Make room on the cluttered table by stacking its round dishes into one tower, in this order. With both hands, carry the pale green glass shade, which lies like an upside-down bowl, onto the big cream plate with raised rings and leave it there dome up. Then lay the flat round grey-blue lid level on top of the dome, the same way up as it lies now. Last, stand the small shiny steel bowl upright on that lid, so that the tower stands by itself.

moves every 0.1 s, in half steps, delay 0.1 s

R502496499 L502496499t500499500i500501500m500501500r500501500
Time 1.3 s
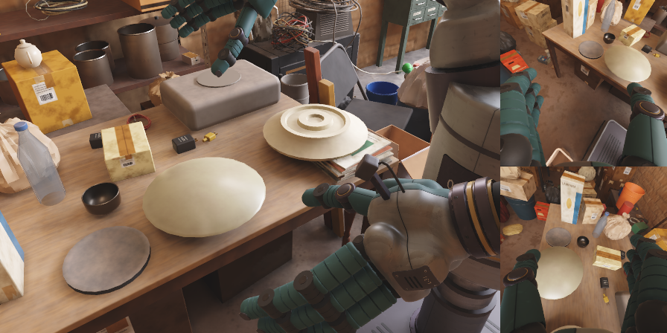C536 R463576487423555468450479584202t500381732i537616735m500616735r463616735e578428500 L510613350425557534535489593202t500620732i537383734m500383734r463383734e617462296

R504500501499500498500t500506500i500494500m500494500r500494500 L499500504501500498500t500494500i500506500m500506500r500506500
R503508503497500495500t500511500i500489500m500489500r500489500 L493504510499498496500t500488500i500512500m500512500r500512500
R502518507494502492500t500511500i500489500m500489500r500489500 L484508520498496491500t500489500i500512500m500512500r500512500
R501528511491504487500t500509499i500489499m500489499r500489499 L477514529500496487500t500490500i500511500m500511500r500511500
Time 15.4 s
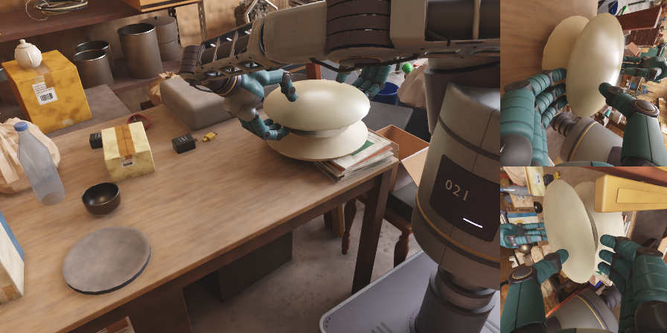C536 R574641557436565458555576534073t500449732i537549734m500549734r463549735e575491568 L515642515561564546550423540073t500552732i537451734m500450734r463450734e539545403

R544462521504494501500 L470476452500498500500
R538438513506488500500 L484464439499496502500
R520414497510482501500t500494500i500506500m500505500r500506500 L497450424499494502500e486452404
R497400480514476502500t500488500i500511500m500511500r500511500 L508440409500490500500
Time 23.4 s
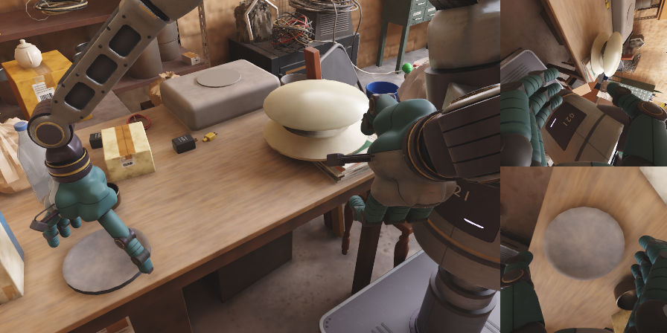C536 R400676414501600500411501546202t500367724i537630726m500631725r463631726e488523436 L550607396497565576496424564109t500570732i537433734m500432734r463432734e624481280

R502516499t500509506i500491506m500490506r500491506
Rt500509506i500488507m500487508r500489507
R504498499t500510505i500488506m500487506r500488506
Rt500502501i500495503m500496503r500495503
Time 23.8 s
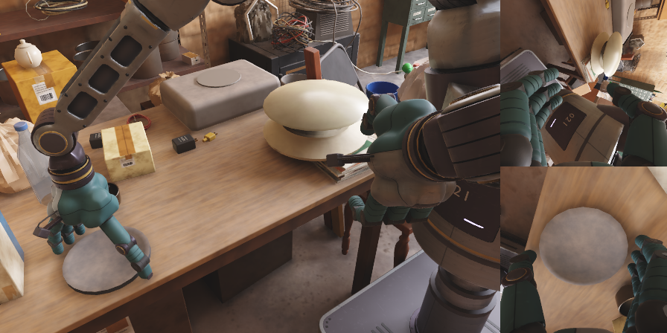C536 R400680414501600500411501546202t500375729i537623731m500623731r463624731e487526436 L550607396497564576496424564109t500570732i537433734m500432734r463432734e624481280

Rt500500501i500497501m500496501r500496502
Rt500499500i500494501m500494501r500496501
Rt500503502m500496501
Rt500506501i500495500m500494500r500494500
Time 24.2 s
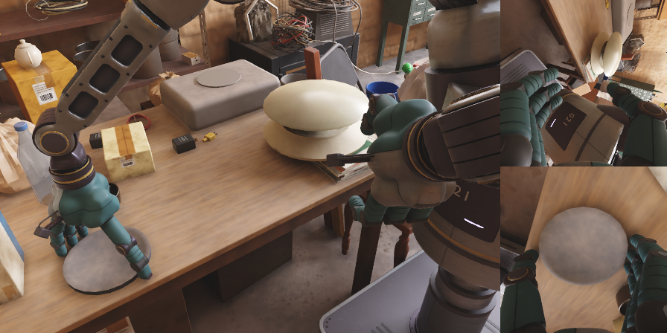C536 R400680414500600500411500546202t500377731i537615734m500615734r463617734e487526436 L550607396497564576496424564109t500570732i537433734m500432734r463432734e624481280

Rt500501501i500496500m500499500r500495500
Ri500496500r500495500
Ri500496500m500500501r500495500
Rt500501500i500496500r500495500
Ri500496499r500501500
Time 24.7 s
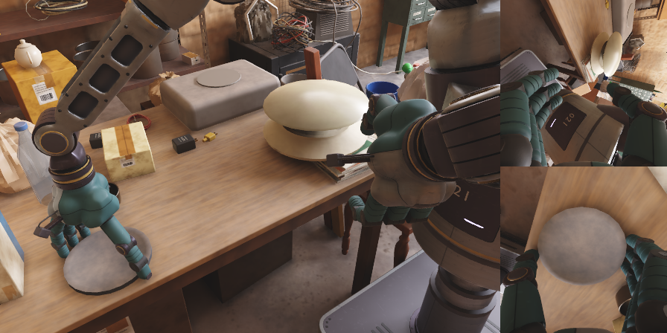C536 R400680414500600500411500546202t500378731i537607735m500614734r463608735e487526436 L550607396497564576496424564109t500570732i537433734m500432734r463432734e624481280

Ri500501500r500501500
Rt500507503i500500501m500498501r500497501
Rt500510504i500497501m500496501r500494501
Rt500512505i500494502m500494502r500493502
Rt500511504i500495501r500493502
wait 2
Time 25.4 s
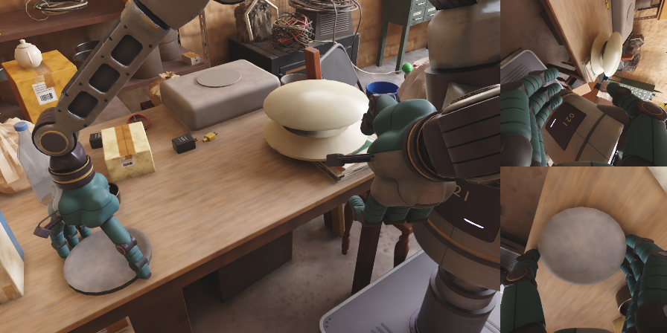C536 R400680414501600500411501546202t500380732i537606735m500613735r463608734e487526436 L550607396497564576496424564109t500570732i537433734m500432734r463432734e624481280

R502484501
R502470501
R502452501
R506440502
R510434507
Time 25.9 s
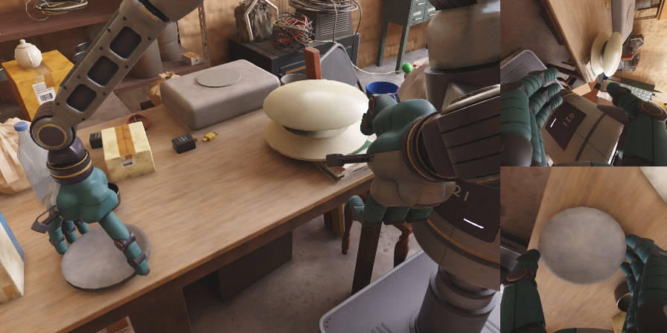C536 R400675414500600500411500546202t500380732i537606735m500613735r463608734e488521436 L550607396497564576496423564109t500570732i537433734m500432734r463432734e624481280

R515432513500502500500
R525432520
R535432529501504498500
R550430542501504496500
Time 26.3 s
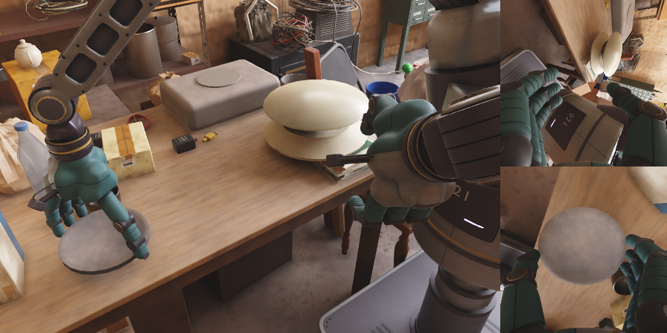C536 R403662417499600499412499547202t500380732i537606735m500613735r463608734e491506438 L550607396497564577496423564109t500570732i537433734m500432734r463432734e624481279

R562430551501506496500
R571428558501506496500
R574428561501506496500
R574428561501506496500
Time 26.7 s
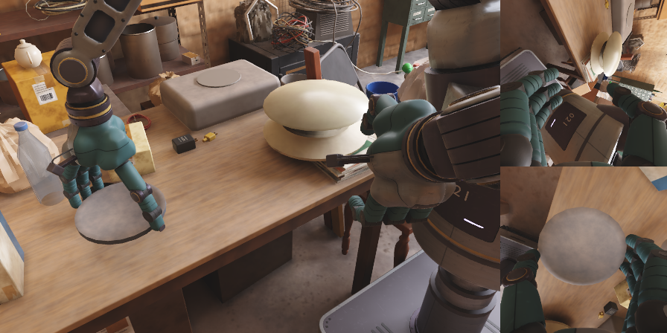C536 R414648427498600500414498550202t500380732i537606735m500613735r463608734e498486444 L550607396497564577496423564109t500570732i537433734m500432734r463432734e624482279

R574428559502506494500
R575432564502506494500
R575434564502508494500
R579440567502508494500
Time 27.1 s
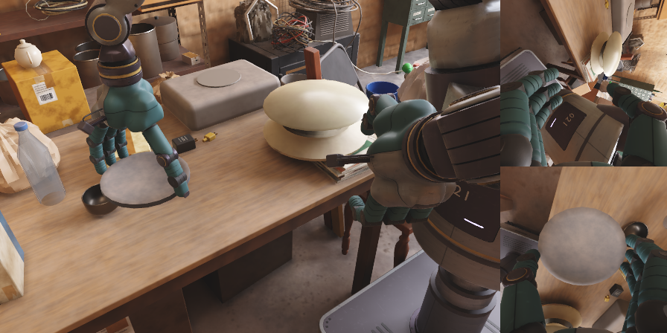C536 R429634440497600500416498554202t500380732i537606735m500613735r463608734e509466453 L550607396497564577496423564109t500570732i537433734m500432734r463432734e624482279

R580444567502508494500
R582450570500506494500
R584456570500506494500
R587462573502508494500
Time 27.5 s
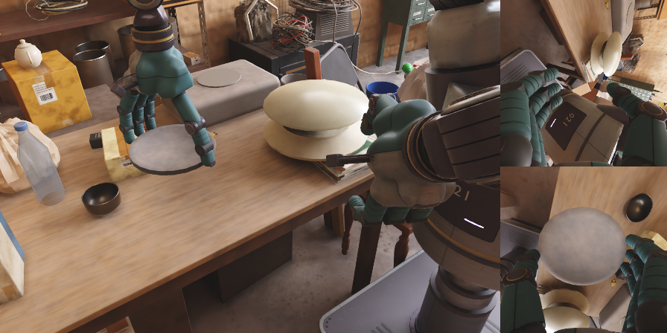C536 R446623454497600499419498558202t500380732i537606735m500613735r463608734e522452463 L550607396497564577496423564109t500570732i537433734m500432734r463432734e624482279

R587468573502508494500
R587472573502508494500
R588478576502508494500
R590484576501508496500
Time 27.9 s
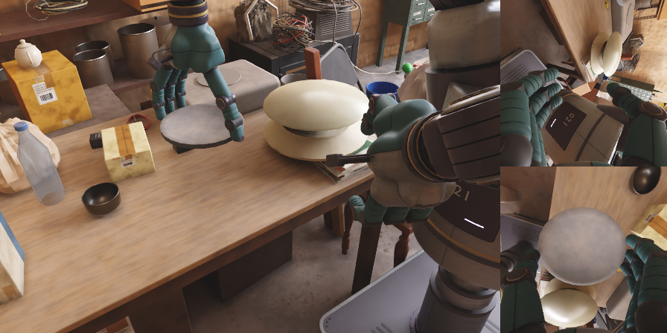C536 R463616469498600499422499562202t500380732i537606735m500613735r463608734e535442474 L550607396497564577496423564109t500570732i537433734m500432734r463432734e624482279

R590490576501510496500
R590494576501510496500
R590494576502508494500
R590496576504508495500
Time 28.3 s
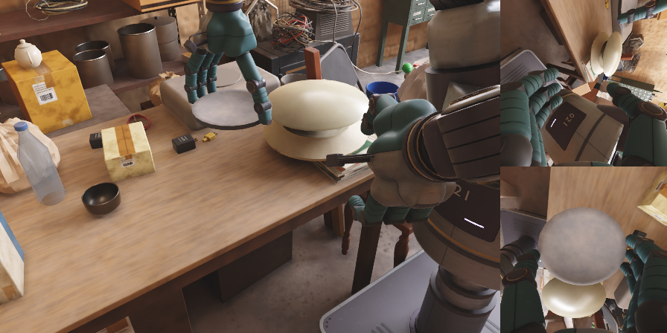C536 R482615485498600499426499567202t500380732i537606735m500613735r463608734e548436485 L550607397497564577496423564109t500570732i537433734m500432734r463432734e624482279

R590496576503508497500
R590496576501508496500
R590496576501508496500
R592498577501508496500
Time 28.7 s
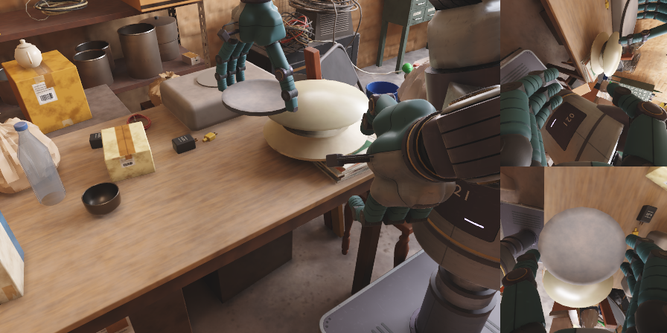C536 R500614500498600499430499571202t500380732i537606735m500613735r463608734e560432494 L550607396497564577496423564109t500570732i537433734m500432734r463432734e624482279

R591498574503508497500
R590496576503510497500
R588496576503510497500
R587498573501508496500
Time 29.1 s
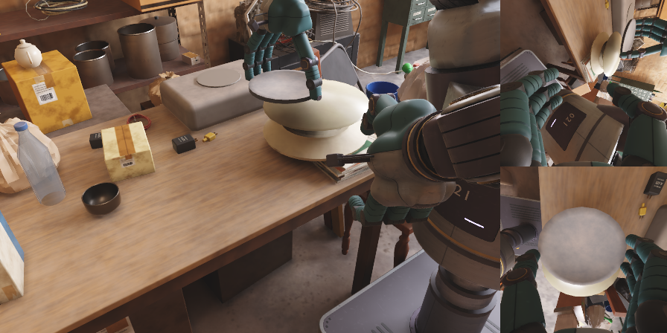C536 R519614516499600499434500575202t500380732i537606735m500613735r463608734e573430502 L550607397497564577496423564109t500570732i537433734m500432734r463432734e624482279

R582500570503508497500
R572508561503506497500
R560518551503504497500
R543528538
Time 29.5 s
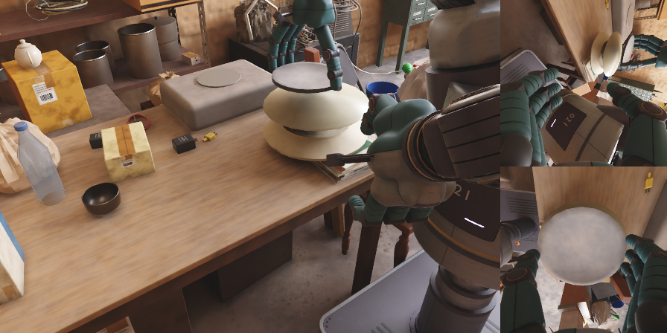C536 R535615530498600499438500578202t500380732i537606735m500613735r463608734e582430506 L550607397497564576496423564109t500570732i537433734m500432734r463432734e624482279

R531532528503502497500
R521528521
R514520517
R508510509
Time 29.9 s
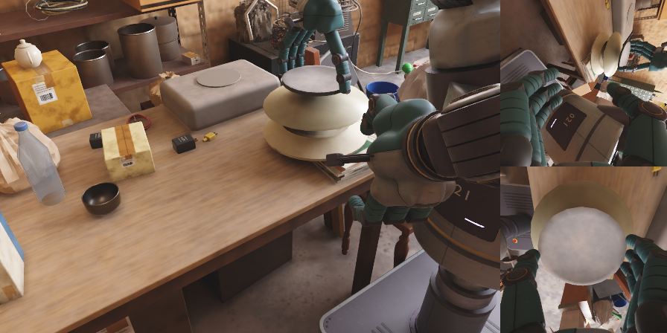C536 R542621536499600499439500579202t500380732i537606735m500613735r463608734e571432504 L549607396497565576496424564109t500570732i537433734m500432734r463432734e624481280

hold
hold
R502498499
hold
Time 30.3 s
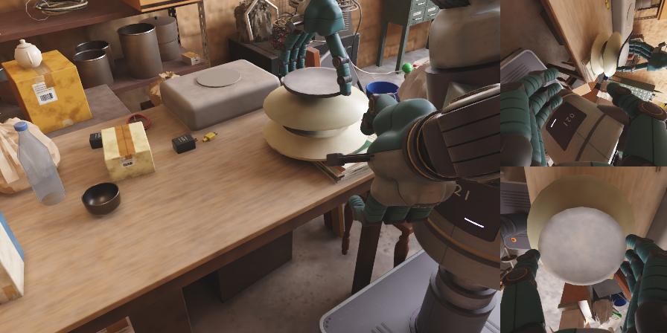C536 R543623538500600500439500579202t500380732i537606735m500613735r463608734e567433504 L550607397497565576496424564109t500570732i537433734m500432734r463432734e624481279

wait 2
Rt500509503i500495501r500492502
hold
R503496497
hold
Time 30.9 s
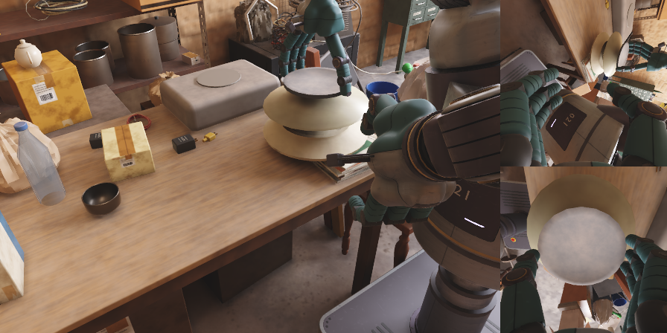C536 R543623538500600500439500579202t500380732i537605735m500613735r463607735e567433504 L550607396497564576496424564109t500570732i537433734m500432734r463432734e624482279

hold
hold
R501504496
R498512493
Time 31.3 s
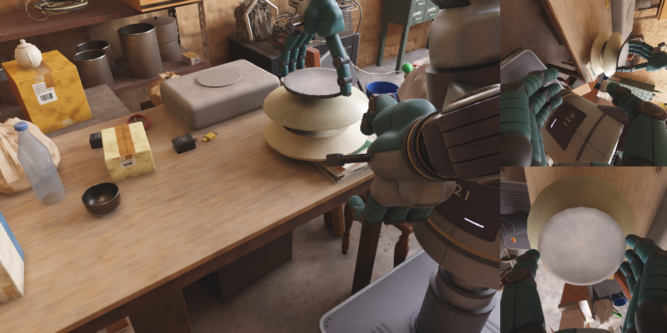C536 R543624537500600500439500579202t500380731i537605735m500612735r463607735e567433504 L550607397497564576496424564109t500570732i537433734m500432734r463432734e624482279

R498516491
R499512496
R501510496
R503510497
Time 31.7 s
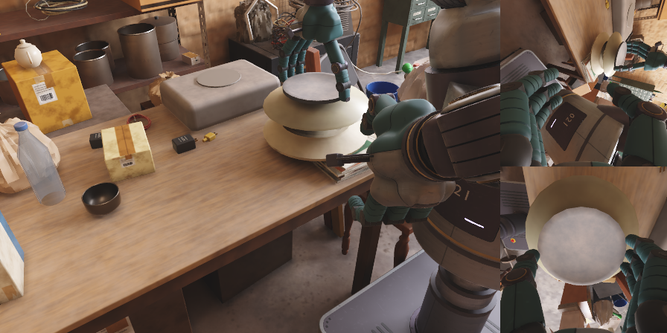C536 R542627536500600500439500579202t500380731i537605735m500612735r463607735e561435504 L549607397497565576496424564109t500570732i537433734m500432734r463432734e624481279

R502510499
R502508499t500507503i500497501m500496501r500495501
Rt500503501i500499500m500499500r500498500
R502498499t500500501i500501500m500501500r500501500
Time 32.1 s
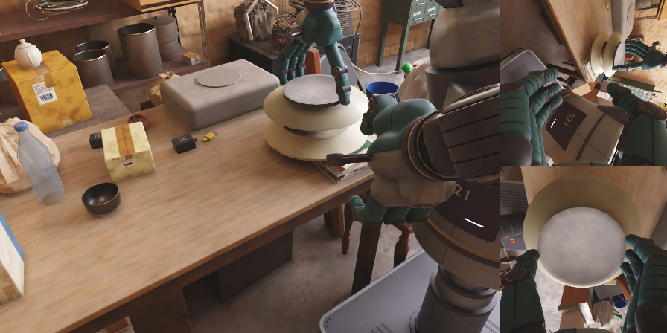C536 R542630536500600500439500579202t500379731i537605735m500612735r463607734e558437505 L550607396497564576496424564109t500570732i537433734m500432734r463432734e624481279

Rt500499500i500502500m500502500r500501500
Rt500498499i500502500m500502500r500502500
Rt500498499i500503500m500502500r500502501
Rt500495497i500507500m500505498r500506501
Rt500488493i500517495m500511494r500515495
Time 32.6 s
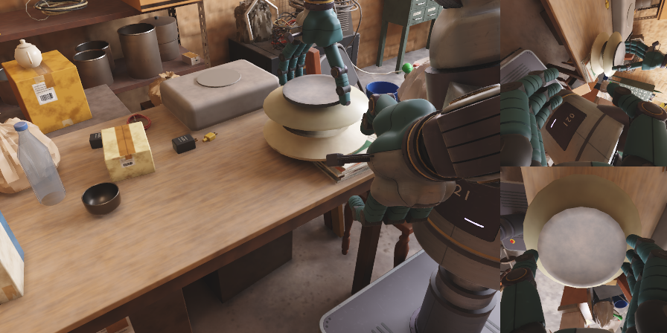C536 R542630536500600500439500579202t500377731i537608735m500615735r463610734e558437505 L550607397497564576496424564109t500570732i537433734m500432734r463432734e624482279

Rt500493495i500515495m500509495r500514495
Rt500498498
Rr500504498
Rt500502501
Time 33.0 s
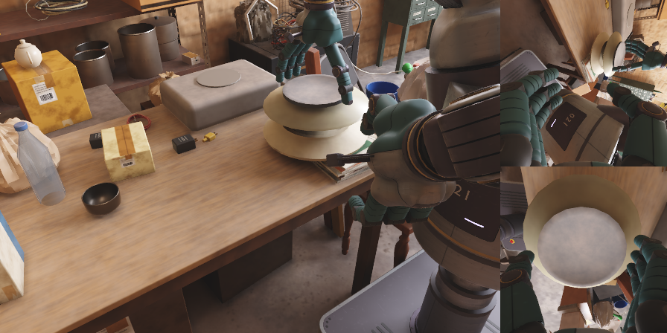C536 R542630536500600500439500579202t500370726i537624730m500625730r463625730e558437505 L550607396497564576496424564109t500570732i537433734m500432734r463432734e624482279

R502494501m500501500
R504484501
R502470499
R499456496
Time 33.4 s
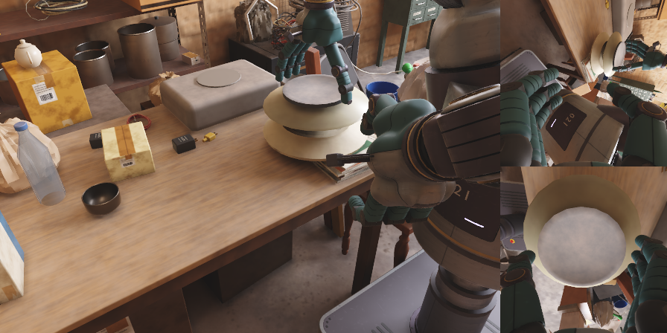C536 R542629536500600500439500579202t500371727i537625730m500626729r463626729e559436505 L550607397497564576496424564109t500570732i537433734m500432734r463432734e624482279

R497450495
R490450493500502500500t500504503i500496503m500495503r500496503
R470450483500506500500t500510505i500491505m500489505r500491505e582484518
R446456472499508502500t500512505i500488505m500487505r500488505
